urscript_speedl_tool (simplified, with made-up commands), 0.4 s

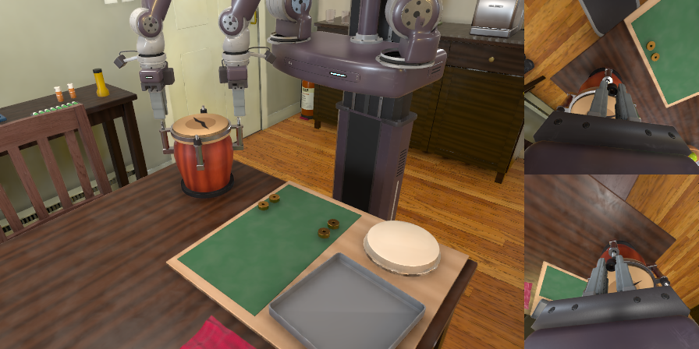R -281 361 948, -1 100 -1, 1 1 100, 18. L -71 363 957, 0 100 0, 7 0 -100, 18. Base. Camera 597, -1 51 86, 100 3 0

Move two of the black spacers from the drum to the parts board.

right: speedl(in_tool([-0.159, -0.125, -0.031, 0.00, 0.00, 1.26]), a=5)
right: rq_move(220)
left: speedl(in_tool([0.149, 0.236, -0.013, 0.01, 0.01, -0.57]), a=5)
left: rq_move(220)
set_base([0.000, 0.000, 0.000])
